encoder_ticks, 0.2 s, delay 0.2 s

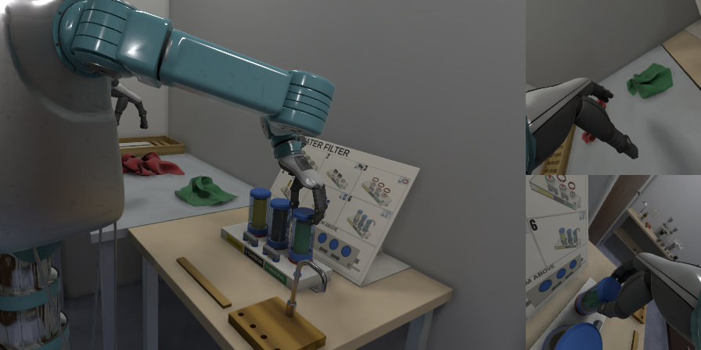R joints 70 54 -86 96 57 -109 152, 425 -403 144, 1 0 -100, -32 -95 0, 47, tips 15 14 124, 21 76 125, 4 75 125. L joints 74 61 -77 126 45 -76 68, 459 237 246, 0 0 -100, -100 0 0, 96, tips 15 12 123, 21 -106 124, 4 -106 125. Torso joints 391. Base. Camera -364 -775 480, 81 51 -28, 55 -83 7
2848,2659,1067,3146,2695,806,3779,47,15,14,124,21,76,125,4,75,125,2890,2741,1168,3485,2565,1181,2820,96,15,12,123,21,-106,124,4,-106,125,391,0,0,2048

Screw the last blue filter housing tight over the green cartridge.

2846,2647,1076,3121,2711,794,3795,35,15,13,124,21,78,125,4,77,125,2890,2741,1168,3484,2566,1181,2820,96,15,12,123,21,-106,124,4,-106,125,391,0,0,2048
